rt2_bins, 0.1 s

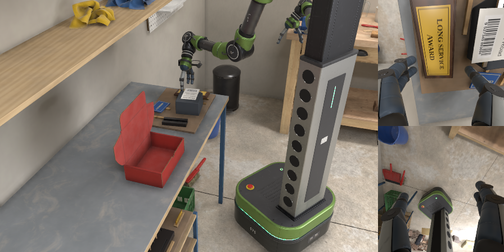R 484 -463 124, 0 0 -100, -51 -86 0, 126, tips 0 -75 146, 12 74 147, -12 74 147. L 477 350 78, -10 10 -99, -53 83 14, 95, tips 0 57 146, 12 -55 146, -12 -55 146. Base. Camera -1025 1384 1026, 68 -48 -55, -58 -81 -2

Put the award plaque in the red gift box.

0 128 128 128 128 128 128 0 128 128 128 128 128 128 128 128 128 127 127 121 128 128 128 41 128 128 128 128 128 128 128 128 128 128 128 128
